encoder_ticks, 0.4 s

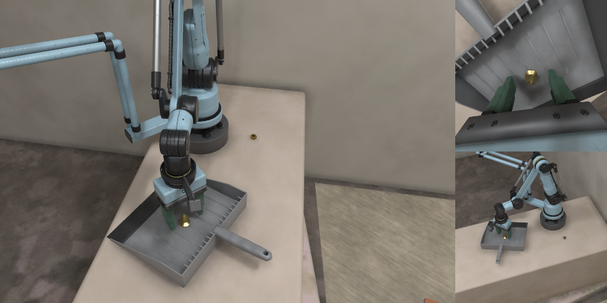R joints 39 15 144 0 90 -39, 242 -196 35, 0 0 -100, 0 -100 0, 60. Camera 686 -396 670, -60 43 -68, 58 82 0
2491,2219,3688,2048,3072,1605,60

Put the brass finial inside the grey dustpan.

2491,2012,3445,2048,3072,1606,70
